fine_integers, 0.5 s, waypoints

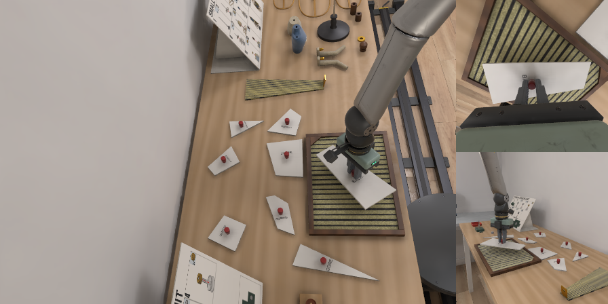R 420 60 74, 0 0 -100, 61 -79 0, 14. Base. Camera 552 694 1062, 19 -58 -80, -98 -8 -17
41966,6024,7385,-29700,-10167,-5,1439,0,0,0

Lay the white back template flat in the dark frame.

41666,12945,7353,-24649,-19431,-76,0,-1,-11,0
